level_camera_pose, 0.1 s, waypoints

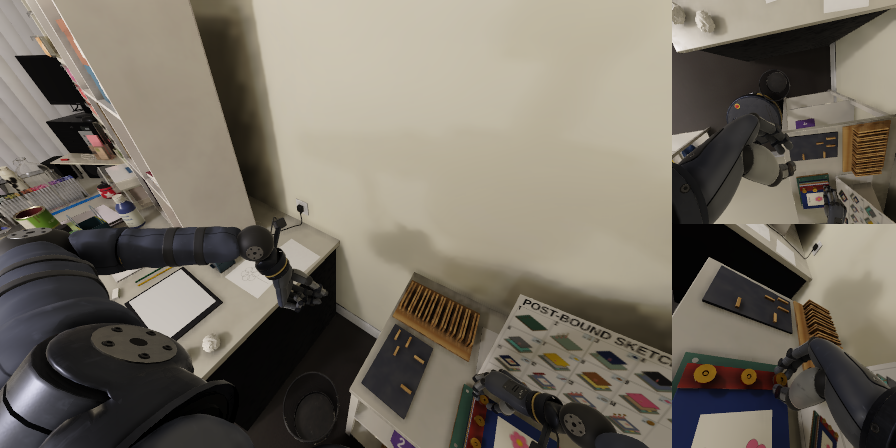R 400 747 161, 0 100 0, -49 1 87, 13, tips 15 33 124, 25 60 126, 6 61 125, -10 43 56, -22 42 51. L -42 505 324, 87 49 -10, 48 -87 -6, 17, tips 15 -31 125, 24 -62 126, 6 -63 125, -10 -40 66, -21 -39 60. Base. Camera 809, 0 64 77, 100 0 0
R600687290500600500451501587013t500500500i500500500m500500500r500500500l500500500 L489626331587549490548413494017t500500500i500500500m500500500r500500500l500500500 B500500500

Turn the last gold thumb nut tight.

R600687290500600500470501595000t503511497i498493498m500495498r501500500l501500501 L489626331587549489548413494016t501499499m500499500
